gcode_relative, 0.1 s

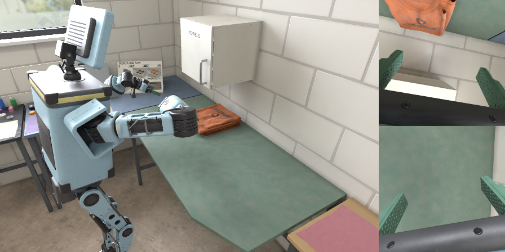R 474 -233 256, 61 -5 -79, 79 -8 61, 110. L 550 212 302, 82 -16 -54, 20 98 1, 110. Base. Camera -237 -1092 950, 54 66 -52, 77 -64 -1

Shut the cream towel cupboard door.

M2
